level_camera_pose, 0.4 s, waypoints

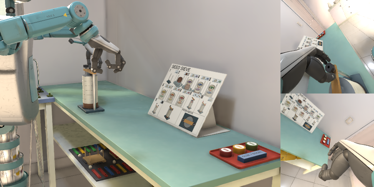R -107 175 1099, 0 100 0, 97 0 25, 21, tips 16 21 106, 17 72 107, 6 44 74. L -263 252 1844, -1 100 1, -74 -1 67, 43, tips 15 -18 124, 24 -76 126, 7 -76 126. Base. Camera 1273, 0 21 98, 100 0 0
R473544525500600500597500525021t500500500i500500500m500500500 L434563711499600501426499567043t500500500i500500500m500500500 B500500500

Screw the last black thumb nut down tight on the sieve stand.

R473543525500600500597500525022t500499501i499500500 L435563711499600500400499497043
